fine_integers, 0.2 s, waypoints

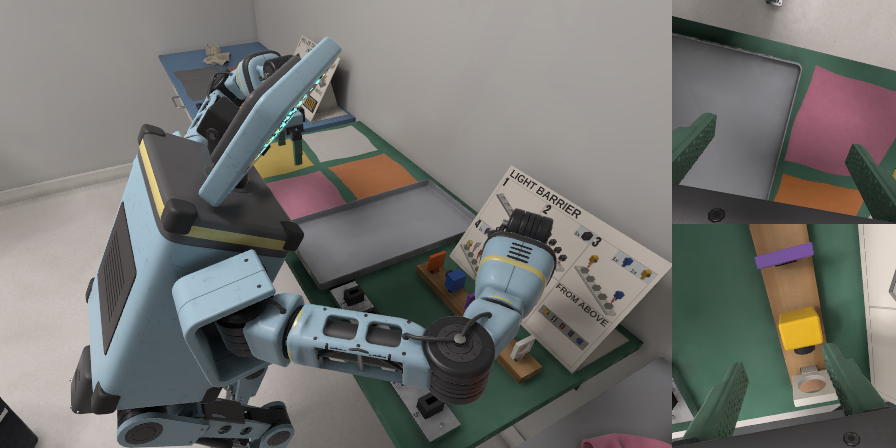R 584 -346 129, -2 -1 -100, 100 -1 -2, 64. L 346 236 284, 1 0 -100, 1 100 0, 110. Base. Camera 4 -721 830, 35 70 -62, 89 -45 0
58393,-34600,12916,-22286,-22047,300,6378,34582,23602,28435,116,31331,-67,11000,0,0,0

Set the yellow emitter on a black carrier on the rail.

59495,-34302,12877,-22290,-22136,266,6378,34570,23597,28379,115,31340,-74,11000,-2,6,0
